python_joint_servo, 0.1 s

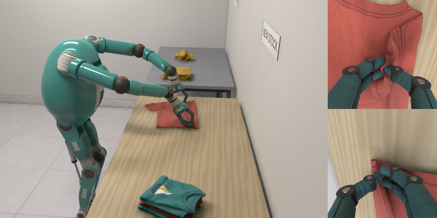R joints 77 34 -79 58 -127 48 56, 702 -161 31, 59 -1 -80, -80 0 -59, 0, tips 0 -8 145, 12 3 147, -12 4 146. L joints 83 34 -84 60 -106 60 49, 644 143 35, 34 1 -94, 94 0 34, 0, tips 0 11 145, 12 -3 147, -12 -4 146. Torso joints 486. Base. Camera 684 -2121 945, -7 92 -39, 100 8 1
right.servo_j([1.343, 0.588, -1.382, 1.008, -2.217, 0.835, 0.979])
right.gripper.move(0.000)
right.move_thumb(0.000, -0.008, 0.145)
right.move_index(0.012, 0.003, 0.147)
right.move_middle(-0.012, 0.004, 0.146)
left.servo_j([1.449, 0.600, -1.470, 1.055, -1.849, 1.041, 0.864])
left.gripper.move(0.000)
left.move_thumb(0.000, 0.011, 0.145)
left.move_index(0.012, -0.003, 0.147)
left.move_middle(-0.012, -0.004, 0.146)
torso.move(0.486)
base.move(0.000, 0.000, 0.000)

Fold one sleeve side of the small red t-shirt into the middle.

right.servo_j([1.344, 0.594, -1.382, 1.021, -2.219, 0.841, 0.985])
right.gripper.move(0.020)
right.move_thumb(0.000, -0.023, 0.145)
right.move_index(0.012, 0.019, 0.146)
right.move_middle(-0.012, 0.022, 0.146)
left.servo_j([1.448, 0.609, -1.472, 1.075, -1.855, 1.043, 0.879])
left.gripper.move(0.026)
left.move_thumb(0.000, 0.026, 0.145)
left.move_index(0.012, -0.024, 0.146)
left.move_middle(-0.012, -0.022, 0.146)
